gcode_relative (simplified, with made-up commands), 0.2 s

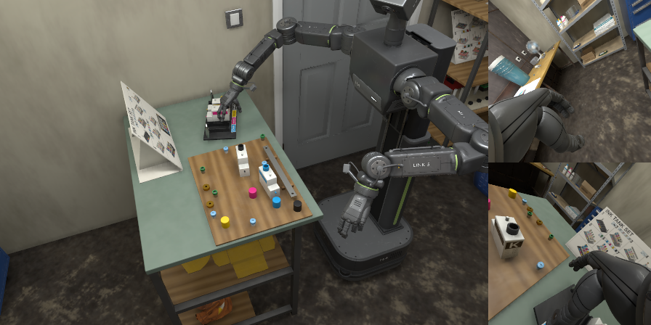R 599 -290 150, 0 4 -100, 97 25 1, 81, tips 13 -10 103, 20 88 105, 5 89 106, -9 34 55, -18 33 50. L 469 484 234, 0 0 -100, -83 -56 0, 39, tips 13 -14 104, 20 -65 105, 5 -65 105, -8 -34 56, -18 -33 50. Base. Camera 894 1025 1127, -18 -70 -69, -95 31 -7

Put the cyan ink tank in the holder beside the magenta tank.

T1 G91 G1 X-3.4 Y37.0 Z-0.2 A-0.2 B0.0 C8.4 S80.2
T2 G91 G1 X0.0 Y0.0 Z0.0 A0.0 B0.0 C0.0 S39.3
